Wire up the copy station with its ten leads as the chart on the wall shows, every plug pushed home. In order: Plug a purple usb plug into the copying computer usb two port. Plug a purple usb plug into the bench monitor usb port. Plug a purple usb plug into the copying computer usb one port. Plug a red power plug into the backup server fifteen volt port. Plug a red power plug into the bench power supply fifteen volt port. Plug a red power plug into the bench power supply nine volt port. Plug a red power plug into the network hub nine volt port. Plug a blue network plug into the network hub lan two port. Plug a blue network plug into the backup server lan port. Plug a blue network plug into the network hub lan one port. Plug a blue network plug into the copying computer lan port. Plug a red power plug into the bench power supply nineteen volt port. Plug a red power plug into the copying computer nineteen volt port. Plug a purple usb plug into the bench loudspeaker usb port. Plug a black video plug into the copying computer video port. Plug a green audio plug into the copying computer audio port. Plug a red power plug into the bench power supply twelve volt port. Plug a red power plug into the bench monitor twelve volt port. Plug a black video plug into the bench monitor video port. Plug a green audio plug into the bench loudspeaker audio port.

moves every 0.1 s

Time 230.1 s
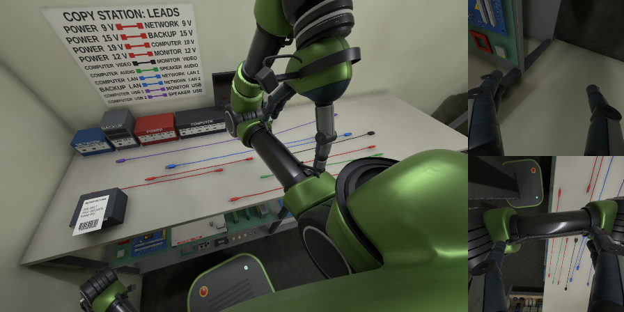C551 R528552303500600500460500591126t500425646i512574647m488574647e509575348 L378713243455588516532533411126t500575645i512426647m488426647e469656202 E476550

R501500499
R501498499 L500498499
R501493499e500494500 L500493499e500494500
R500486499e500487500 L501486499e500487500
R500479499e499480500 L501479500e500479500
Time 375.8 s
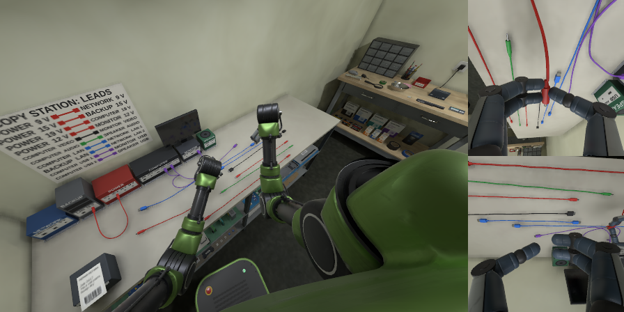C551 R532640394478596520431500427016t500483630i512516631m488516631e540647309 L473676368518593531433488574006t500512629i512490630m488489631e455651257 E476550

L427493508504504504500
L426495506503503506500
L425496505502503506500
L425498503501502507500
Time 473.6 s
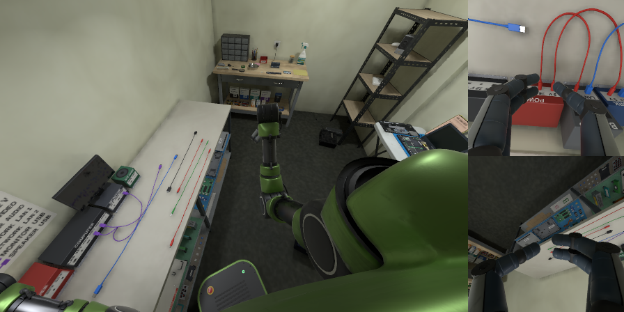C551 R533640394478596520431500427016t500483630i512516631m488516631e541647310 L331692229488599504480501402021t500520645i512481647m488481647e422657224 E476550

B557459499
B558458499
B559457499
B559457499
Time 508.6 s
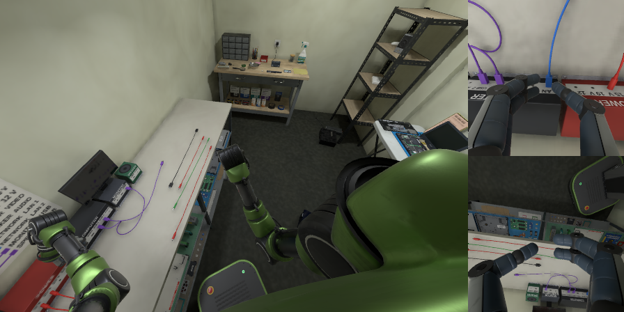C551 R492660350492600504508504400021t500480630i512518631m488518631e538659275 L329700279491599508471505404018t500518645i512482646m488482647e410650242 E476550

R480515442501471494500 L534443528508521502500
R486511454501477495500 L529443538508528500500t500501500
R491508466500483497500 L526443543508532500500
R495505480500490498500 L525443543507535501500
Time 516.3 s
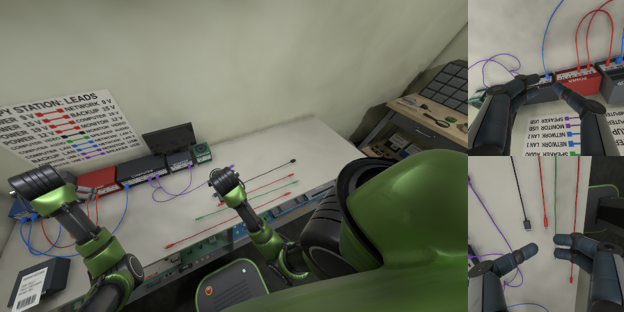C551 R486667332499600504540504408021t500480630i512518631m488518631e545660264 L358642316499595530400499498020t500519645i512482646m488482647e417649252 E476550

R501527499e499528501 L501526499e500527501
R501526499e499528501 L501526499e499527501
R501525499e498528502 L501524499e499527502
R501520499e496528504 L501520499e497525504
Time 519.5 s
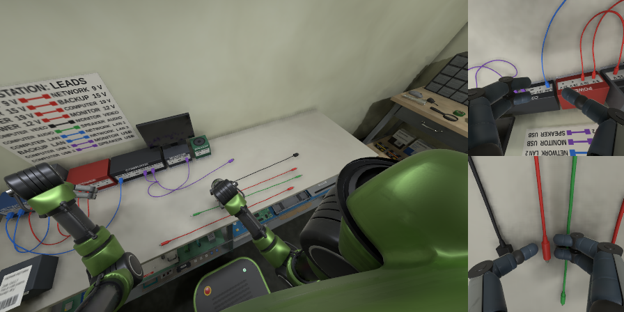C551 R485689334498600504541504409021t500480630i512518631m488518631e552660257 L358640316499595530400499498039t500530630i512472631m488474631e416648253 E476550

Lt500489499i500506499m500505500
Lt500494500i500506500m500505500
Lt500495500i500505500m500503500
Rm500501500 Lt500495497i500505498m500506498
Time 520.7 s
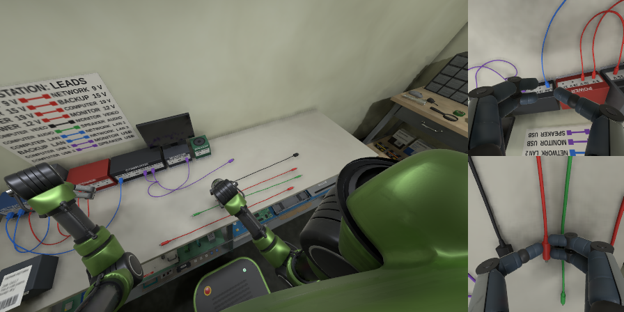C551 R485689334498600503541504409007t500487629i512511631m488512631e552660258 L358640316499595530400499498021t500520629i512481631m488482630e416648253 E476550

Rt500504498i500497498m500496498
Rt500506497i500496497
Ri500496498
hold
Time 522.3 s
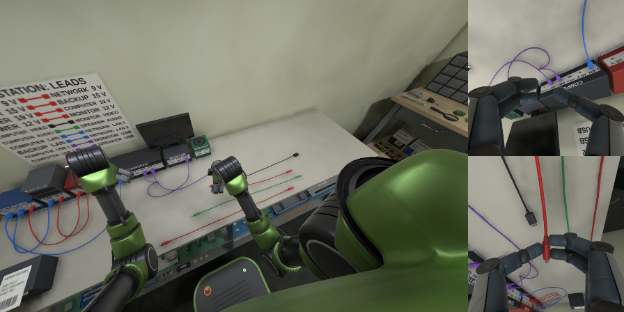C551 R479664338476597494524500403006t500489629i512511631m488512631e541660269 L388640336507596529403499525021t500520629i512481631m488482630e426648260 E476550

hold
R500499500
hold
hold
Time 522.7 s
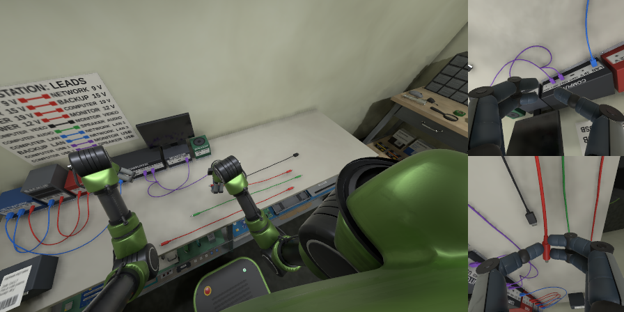C551 R479664338476597494524500403006t500489629i512511631m488512631e540660270 L389640337508595529404500526021t500520629i512481631m488482630e427648260 E476550

hold
B500502500
B500507500
B500515500
B500524500
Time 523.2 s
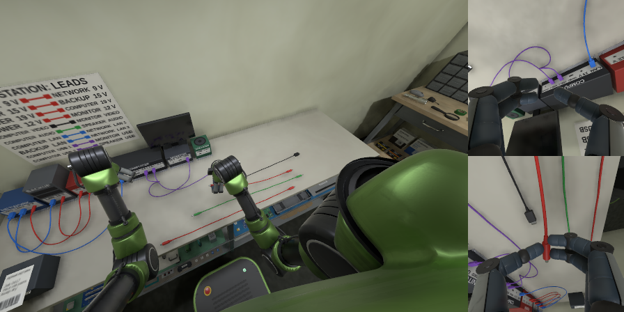C551 R478664338476597494524500403006t500489629i512511631m488512631e539660269 L389640336507595529404499526021t500520629i512481631m488482630e425648259 E476550

B501532500
B501540500
B501546500
B501552500
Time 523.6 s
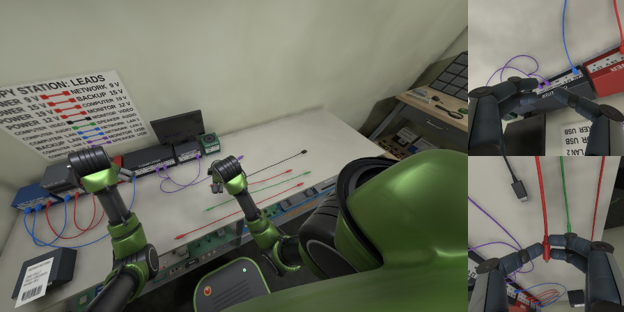C551 R478664338476597494524500403006t500489629i512511631m488512631e537660268 L389640336507595529404499526021t500520629i512481631m488482630e424648258 E476550

B501558500
B501563500
B501566500
B501569500
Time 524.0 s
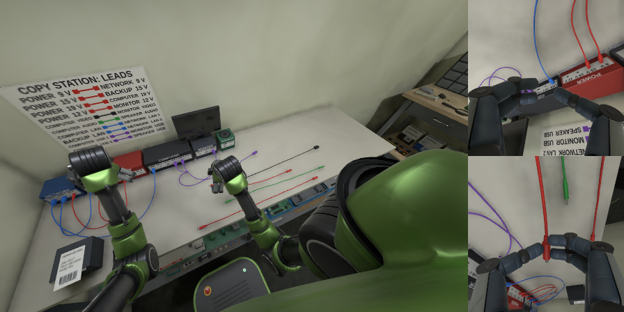C551 R479664338476597494524500403006t500489629i512511631m488512631e540660269 L389640336507595529404499526021t500520629i512481631m488482630e426648260 E476550

B501572500
B501573499
B501572499
B501571500
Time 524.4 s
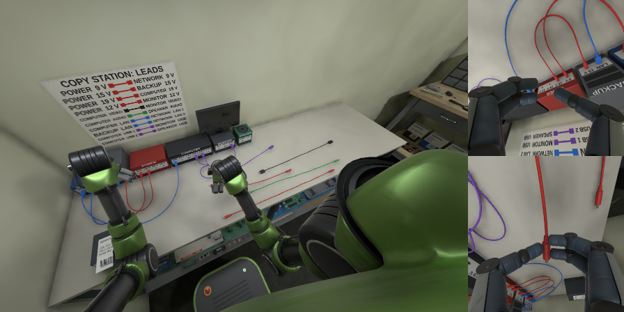C551 R479664338477597494524500403006t500489629i512511631m488512631e541660270 L389640337508595529404500526021t500520629i512481631m488482630e427648260 E476550

B501570500
B501568500
B501564500
B501558500
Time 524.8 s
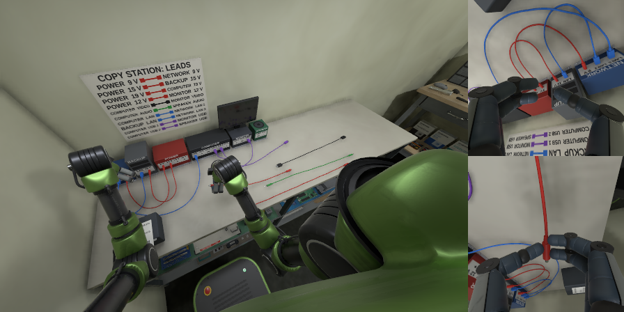C551 R479664338477597494524500403006t500489629i512511631m488512631e541660270 L390640337508595529404500526021t500520629i512481631m488482630e427648260 E476550

B501553500
B501547500
B500540500
B500533500
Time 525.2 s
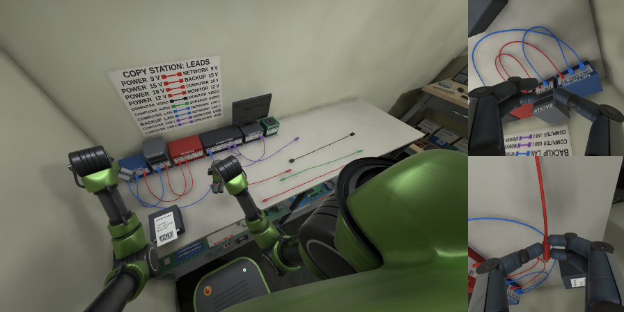C551 R479664339477597494524500403006t500489629i512511631m488512631e541660270 L390640337508595529404500526021t500520629i512481631m488482630e428648260 E476550

B500526500
B501517500
R502500500 B500508500
hold
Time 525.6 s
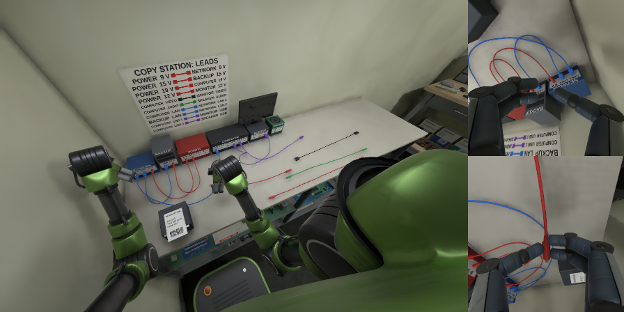C551 R479664339477597495524500403006t500489629i512511631m488512631e542660270 L390640337508595529404500526021t500520629i512481631m488482630e428648261 E476550

hold
hold
hold
hold
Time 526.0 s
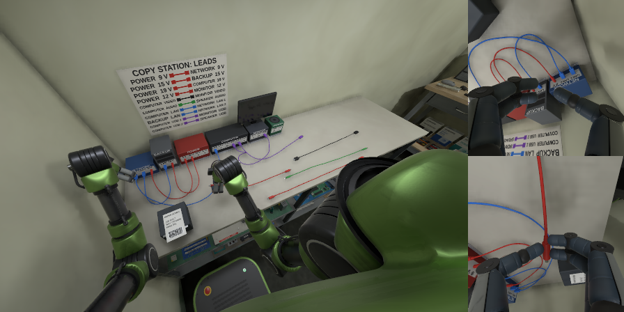C551 R478664338476597494524500403006t500489629i512511631m488512631e540660269 L389640336507595529404499526021t500520629i512481631m488482630e426648260 E476550

R495500507502499500500
R490501516503498500500
R484501528505497500500
R479501536506496500500
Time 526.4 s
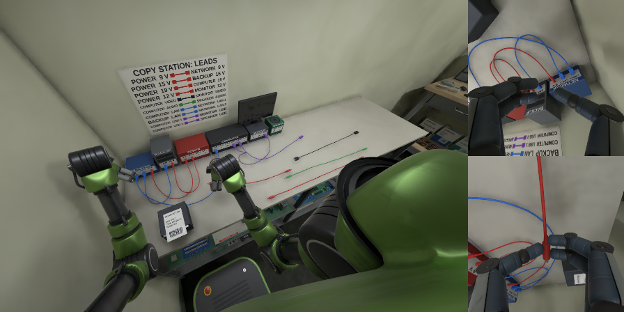C551 R477664341477597496525502403006t500489629i512511631m488512631e538659272 L389640337508595529404500526021t500520629i512481631m488482630e427648260 E476550

R474500545509495500500
R470500552510495500500
R468499558512495500500
R467497561512495499500
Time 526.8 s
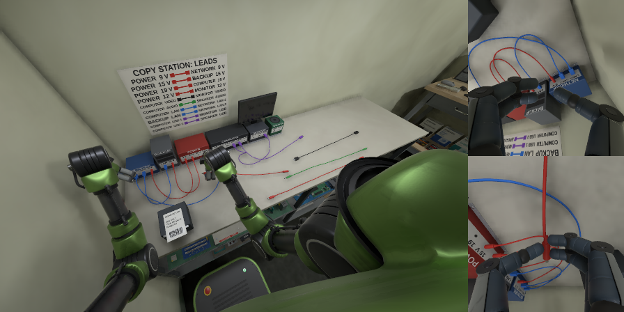C551 R467665359477597504531511406006t500489629i512511631m488512631e531657281 L389640336508595529404500526021t500520629i512481631m488482630e427648260 E476550

R466496562513494499500
R466495562513494499500
R468494561514495498500
R470494558514496497500
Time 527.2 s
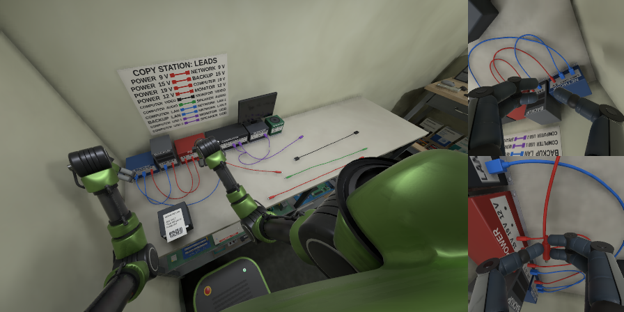C551 R456664379478596516537523410006t500489629i512511631m488512631e523652293 L389640336508595529404500526021t500520629i512481631m488482630e427648260 E476550

R474496551513496497500
R477499543511497496500
R483502532509498496500
R488505522507499496500
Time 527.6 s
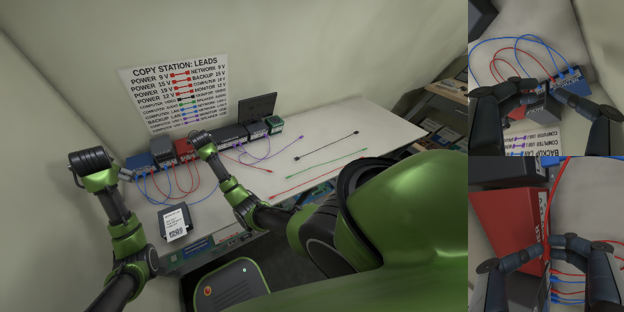C551 R449663394482595526541531414006t500489629i512511631m488512631e516646301 L389640336508595529404500526021t500520629i512481631m488482630e427648259 E476550

R493507512
R496507506
R499507503
R499508502501500500500
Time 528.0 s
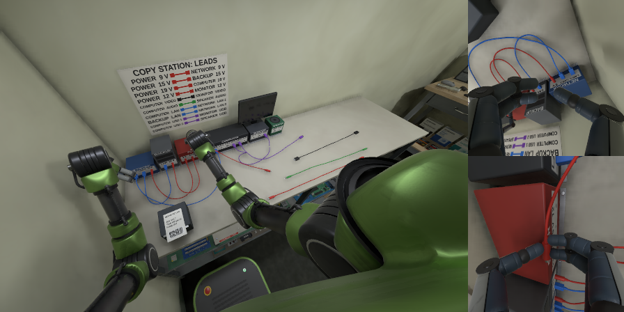C551 R447665399484594530543534416006t500489629i512511630m488512631e514645302 L389640336508595529404500526021t500520629i512481631m488482630e427648260 E476550

R500510502
R499512503
hold
hold
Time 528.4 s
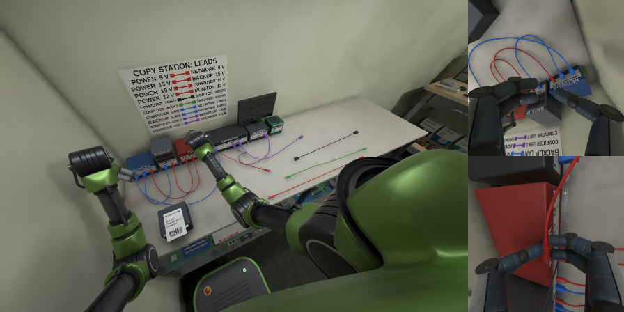C551 R446666400484594531542535417006t500488628i512511630m488511630e514645303 L389640337508595529404500526021t500520629i512481631m488482630e427648260 E476550

hold
hold
R502498494498503500500t500507498i500493498m500494498
R504489488496506501500t500509496i500492497m500492497
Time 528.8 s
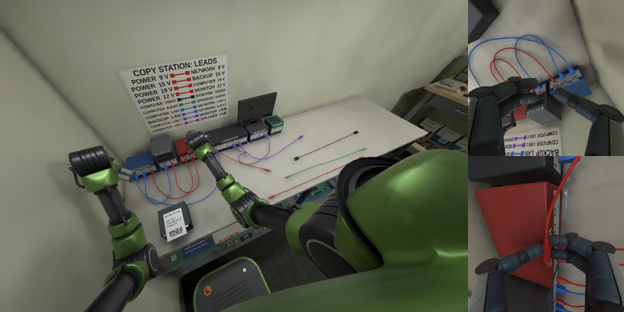C551 R446666400484594531542535416006t500489628i512512630m488512630e514644303 L389640337508595529404500526021t500520629i512481631m488482630e427648261 E476550

R507486480492512502500
R511486474489519503500m500492496
R513492470486526505500
R513498470484531507500
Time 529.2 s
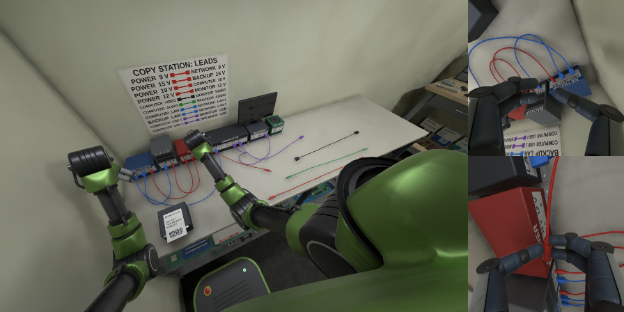C551 R449663392486596523525526407005t500489628i512511631m488512631e514645301 L390640336508595529404500526021t500520629i512481631m488482630e427648259 E476550

R512501473483533510500
R511503477482534511500
R509503479483534512500
R508502482483534512500
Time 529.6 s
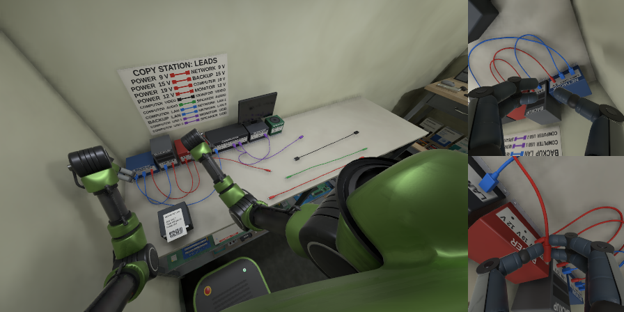C551 R452664384481597511487508401005t500489628i512511631m488512631e513645300 L389640336508595529404500526021t500520629i512481631m488482630e427648260 E476550

R507501484483534513500
R507500486484534513500
R507501489484535512500
R507502492484535510500
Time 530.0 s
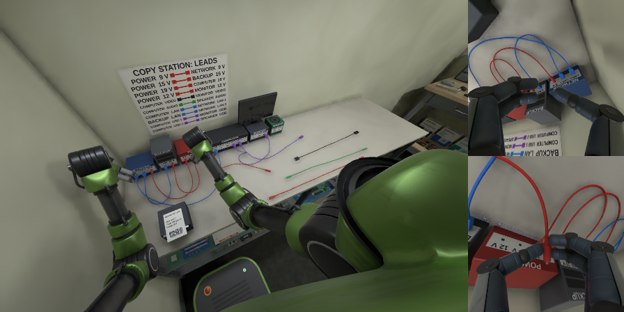C551 R454664379469595503451487414005t500489628i512511631m488512631e513645301 L389640336508595529404500526021t500520629i512481631m488482630e427648260 E476550

R506505497484536508500
R504510502484535505500
R500521511484530499500
R496532519484523495500
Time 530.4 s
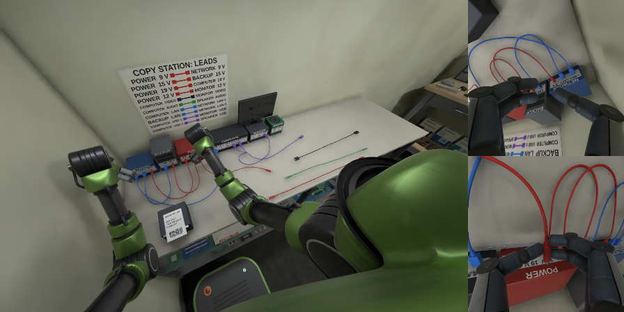C551 R455668379463593500424469443005t500489628i512511631m488512631e512642306 L389640336508595529404500526021t500520629i512481631m488482630e427648260 E476550

R493536524486514493500
R493534523489507493500
R494525519493502495500
R496516514
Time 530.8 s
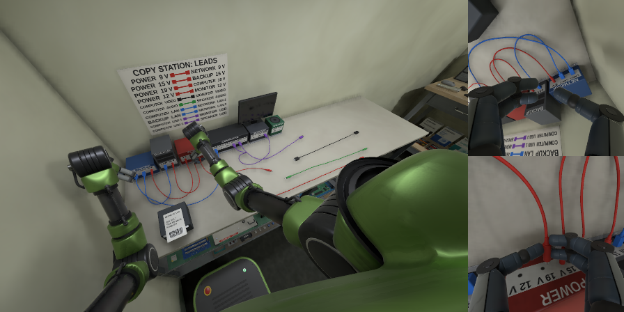C551 R453678386469595491416468457005t500489628i512511631m488512631e507632315 L390640336508595529404500526021t500520629i512481631m488482630e427648259 E476550

R498508508499500499500
hold
hold
hold
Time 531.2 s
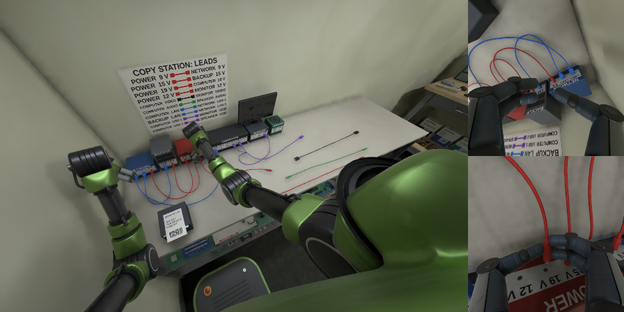C551 R452681389470595489415469457005t500489628i512511631m488512631e505629318 L390640336508595529404500526021t500520629i512481631m488482630e427648259 E476550

hold
R501500502500499500500
R502500504500498500500
R502499506
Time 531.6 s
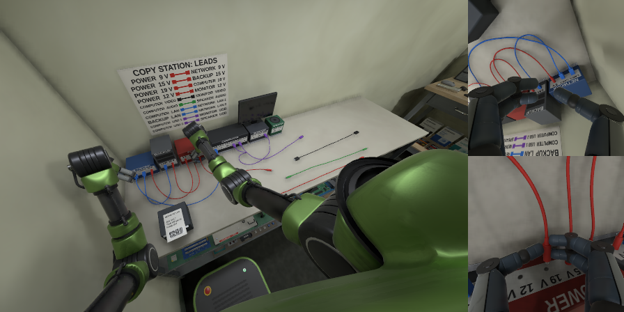C551 R452681390470595489416469456005t500489628i512511631m488512631e505629318 L390640336508595529404500526021t500520629i512481631m488482630e427648259 E476550

R501499505
R499499505
R498499504
R498499504
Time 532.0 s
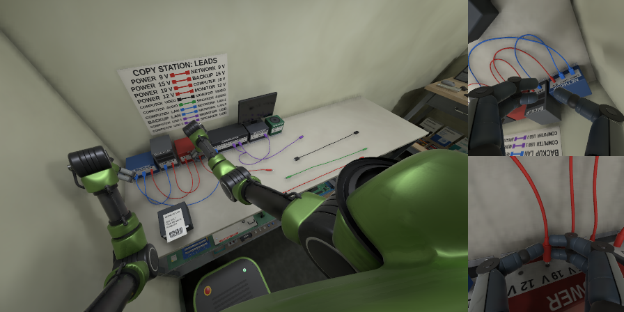C551 R452681391471595489416469456005t500489628i512511631m488512631e504627320 L390640336508595529404500526021t500520629i512481631m488482630e427648259 E476550

R498499504
R499499504
R499499505
R499499504
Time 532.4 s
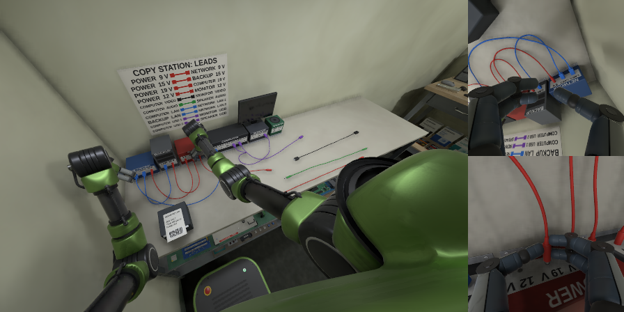C551 R451681393471595489416469456005t500489628i512511631m488512631e504625321 L389640336508595529404500526021t500520629i512481631m488482630e427648260 E476550

hold
hold
hold
R499499504501500500500t500511494i500490495m500490495
R498498505502500501500t500511493i500490494m500489494
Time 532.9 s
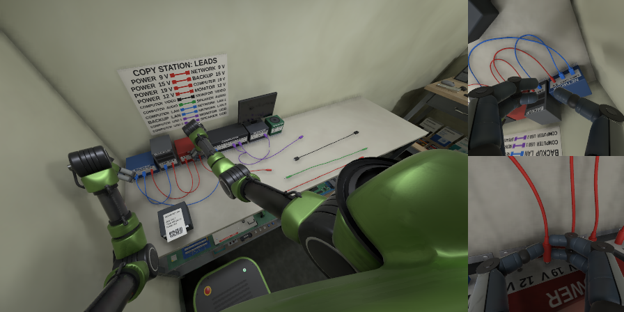C551 R451682393471595489416469456005t500490628i512511631m488512631e503625322 L389640336508595529404500526021t500520629i512481631m488482630e427648260 E476550

R498498507
R497498509
R496498510
R496498511
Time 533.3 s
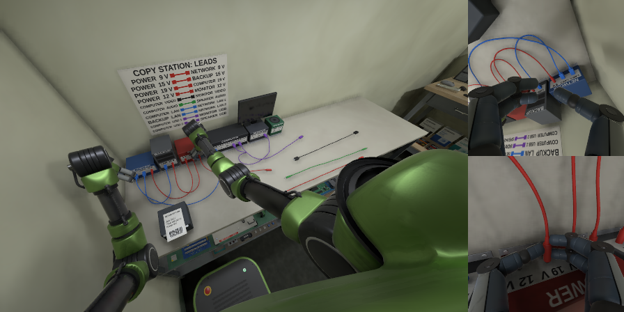C551 R450682395470595490416469455005t500490627i512512631m488512631e503624323 L389640337508595529404500526021t500520629i512481631m488482630e427648260 E476550

hold
hold
R499498504
R500498501
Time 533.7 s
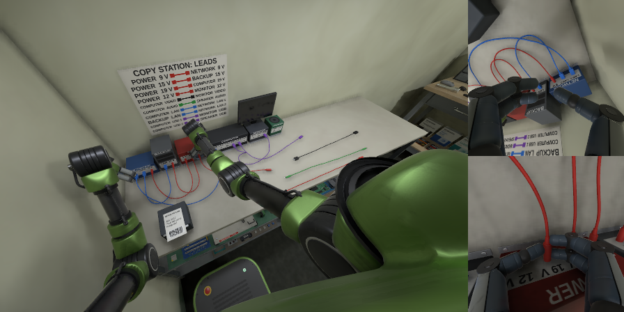C551 R450682396470595490416469455005t500490627i512512631m488512631e502623324 L389640337508595529404499526021t500520629i512481631m488482630e426648261 E476550

R501498500
hold
hold
hold
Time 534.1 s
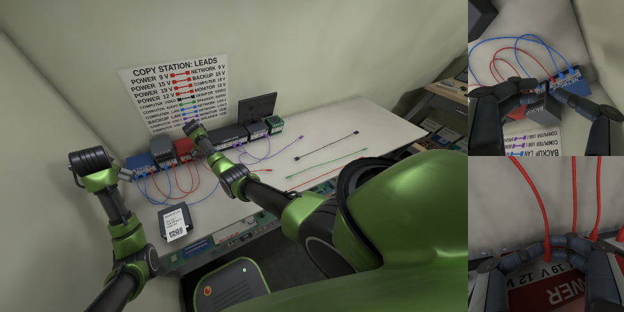C551 R450682394470595490416469455005t500490627i512512631m488512631e503625322 L389640336508595529404500526021t500520629i512481631m488482630e427648260 E476550

hold
hold
R501499499
hold
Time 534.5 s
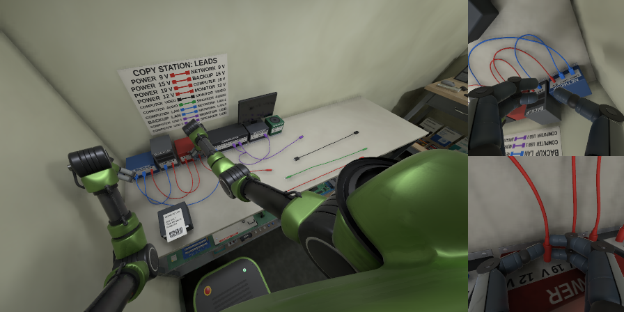C551 R450681394470595490416469455005t500490627i512512631m488512631e503625322 L389640336508595529404500526021t500520629i512481631m488482630e427648260 E476550

hold
hold
hold
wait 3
Rt500510494 L511504502499506501500
